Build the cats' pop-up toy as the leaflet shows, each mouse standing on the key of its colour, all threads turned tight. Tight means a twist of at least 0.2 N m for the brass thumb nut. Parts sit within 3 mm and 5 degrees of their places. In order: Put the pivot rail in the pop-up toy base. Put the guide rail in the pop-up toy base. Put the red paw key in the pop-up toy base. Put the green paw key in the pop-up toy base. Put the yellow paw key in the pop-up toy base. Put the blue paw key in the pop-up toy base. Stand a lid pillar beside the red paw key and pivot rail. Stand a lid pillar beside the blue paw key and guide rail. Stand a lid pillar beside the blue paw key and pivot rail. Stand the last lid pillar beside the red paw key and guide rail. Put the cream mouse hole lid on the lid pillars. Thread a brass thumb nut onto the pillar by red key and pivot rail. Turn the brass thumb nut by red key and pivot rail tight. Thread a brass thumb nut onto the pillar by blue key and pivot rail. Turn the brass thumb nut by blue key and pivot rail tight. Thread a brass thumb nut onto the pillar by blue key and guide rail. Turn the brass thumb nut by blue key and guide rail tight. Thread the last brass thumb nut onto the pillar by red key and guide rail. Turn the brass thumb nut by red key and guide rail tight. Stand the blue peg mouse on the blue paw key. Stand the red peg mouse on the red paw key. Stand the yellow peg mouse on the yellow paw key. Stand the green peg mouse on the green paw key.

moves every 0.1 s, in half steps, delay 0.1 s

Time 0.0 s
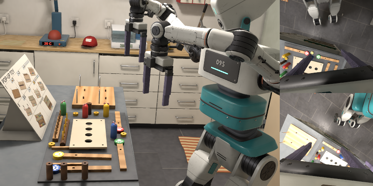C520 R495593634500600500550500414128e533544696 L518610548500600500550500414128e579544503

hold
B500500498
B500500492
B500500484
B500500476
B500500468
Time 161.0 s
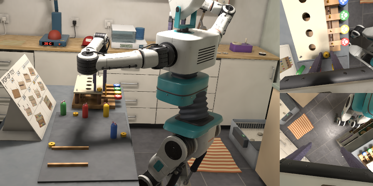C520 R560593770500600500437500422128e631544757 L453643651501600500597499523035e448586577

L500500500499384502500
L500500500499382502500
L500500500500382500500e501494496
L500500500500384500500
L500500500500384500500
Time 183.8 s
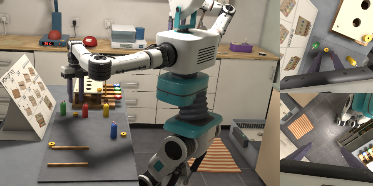C520 R560593770500600500437500422128e631544757 L428648618500600500581500559040e463584552

L500572500
L500564500
L500546500
L500528500
L500514500
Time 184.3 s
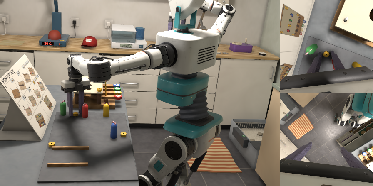C520 R560593770500600500437500422128e631544757 L429664618500600500581500559040e463586553

hold
hold
hold
L500498500500500500460
hold
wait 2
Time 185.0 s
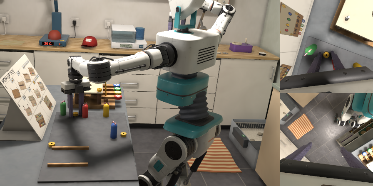C520 R560593770500600500437500422128e631544757 L429665618500600500581500559035e463586553

hold
hold
L500492500
L499476502
L499450502
L501420498
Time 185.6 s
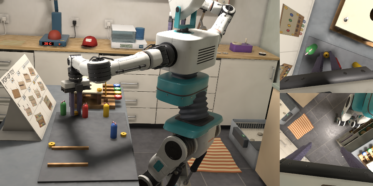C520 R560593770500600500437500422128e631544757 L428663619500600500581500559023e463586552

L502406507500496500500
Re500500500 L504414521500492500500e486488515
L509434545500482500500
L513458571500470500500
L519478596500460497500
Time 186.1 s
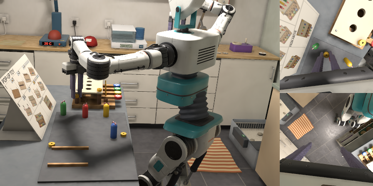C520 R560593770500600500437500422128e631544757 L429641623499600500576500565023e461583555

L522486616500452497500
L523490624500448500500
L523492627500446503500e456500613
L523494627502446501500
L525496628502446501500
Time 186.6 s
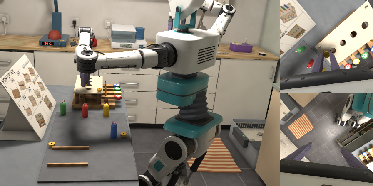C520 R560593770500600500437500422128e631544757 L435637654500600499540501592023e446585582

L525496625502446501500
L525496625502446501500
L523494627503446500500
L523494627502446501500
L522500616503452502500
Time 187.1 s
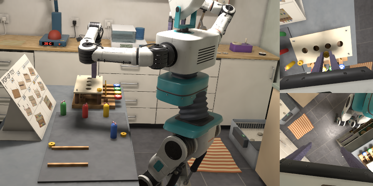C520 R560593770500600500437500422128e631544757 L443635689501600499489501599023e444584617

L518506597503460502500
L512512570502470501500
L505520542502480501500
L501520521
L499510507
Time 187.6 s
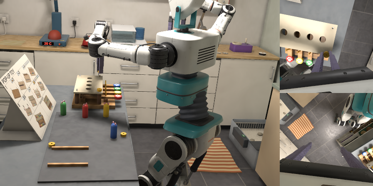C520 R560593770500600500437500422128e631544757 L447638713500600499457501590023e451584639

hold
L498500499500498500500
hold
hold
hold
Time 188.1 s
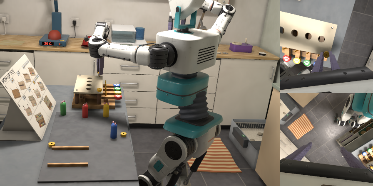C520 R560593770500600500437500422128e631544757 L447639713500600500455500589023e452584640

L500500500
L500504500
L500508500
L500510500
L500508500
L500508500
L500508500
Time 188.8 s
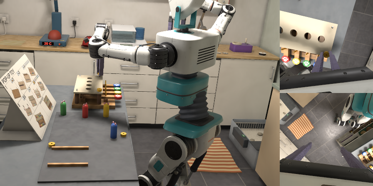C520 R560593770500600500437500422128e631544757 L447641714500600500455500589023e452585639

L500510500
hold
hold
L500502500500546500500
L500502500500592500500
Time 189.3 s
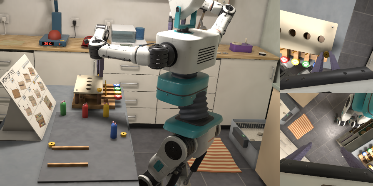C520 R560593770500600500437500422128e631544757 L447643714500600500455500589023e452586639

L500502500500608500500
L500502500500608500500
L500502500500608500500
L500502500500608500500
L499502502500608500500
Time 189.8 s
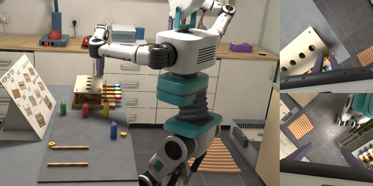C520 R560593770500600500437500422128e631544757 L447643714500600500548500588023e451585639

L499502502500608500500
L499502502500608500500
L499502502500608500500
L500502500500608500500
L500502500500608500500
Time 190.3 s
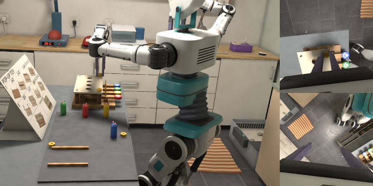C520 R560593770500600500437500422128e631544757 L447643713500600500600500504023e451584639

L502502501500608500500
L502502501500608500500
L502500501500608500500
L502500501500608500500
L502500501500608500500
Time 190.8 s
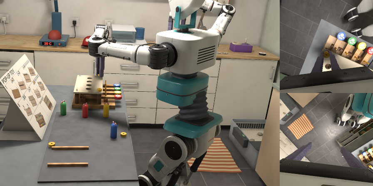C520 R560593770500600500437500422128e631544757 L447643713500600500555500416023e451583639

L502500501500608500500
L502500501500608500500
L502500501500608500500
L501500498500608500500
L501500498500608500500
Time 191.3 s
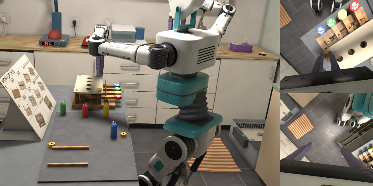C520 R560593770500600500437500422128e631544757 L447643714500600500456500410023e451582639

L501500498500608500500
L501500498500600500500
L501500498500562500500
L501500498500522500500
hold
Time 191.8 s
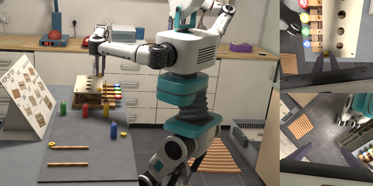C520 R560593770500600500437500422128e631544757 L447643714500600500403500477023e451582639

hold
L501500498500498500512
hold
hold
hold
hold
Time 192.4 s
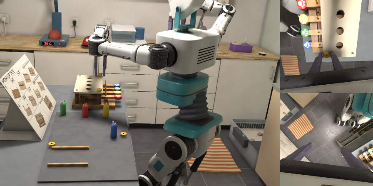C520 R560593770500600500437500422128e631544757 L448643714500600500402500479035e451582639

hold
L497500500500492500500
L499500502500450500500
L500500500500406500500
L500500500500388500500
L500500500500384500500
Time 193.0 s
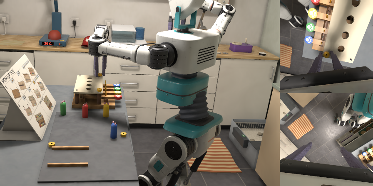C520 R560593770500600500437500422128e631544757 L447643714500600500417500444035e451582639

L500500500500382500500
L500500500500382500500
L500500500500382500500
L500500500501384498500
L500500500501384498500
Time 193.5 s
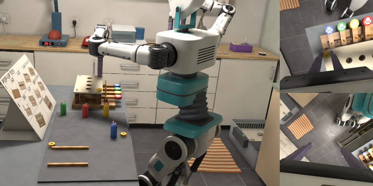C520 R560593770500600500437500422128e631544757 L447643714500600500514500401035e451582639

L500500500500382500500
L500500500500382500500
L500500500500384500500
L500500500500384500500
L502500501500382500500
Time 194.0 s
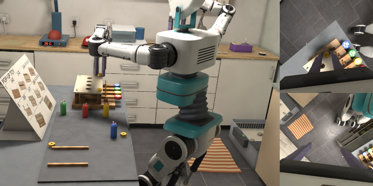C520 R560593770500600500437500422128e631544757 L447643714500600500595500469035e451583639

L500500500500382500500
L500500500500384500500
L500500500500384500500
L500500500500382500500
L500500500500382500500
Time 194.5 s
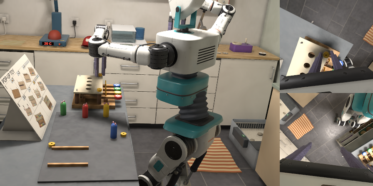C520 R560593770500600500437500422128e631544757 L447643714500600500569500572035e451584639

L498500499500384500500
L498500499500384500500
L500500500500382500500
L502500501500382500500
L500500500500384500500
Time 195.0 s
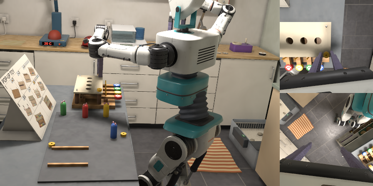C520 R560593770500600500437500422128e631544757 L447643714500600500465500594035e451585639

L501500498500384500500
L501502498498390499500
L500500500498432499500
L499500502500478500500
hold
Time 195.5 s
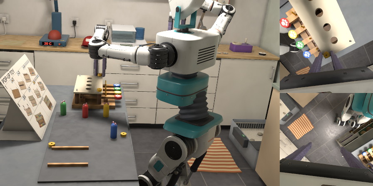C520 R560593770500600500437500422128e631544757 L447643714500600500403500525035e452586639

L500500500500500500500
hold
L500500500500500500465
hold
hold
hold
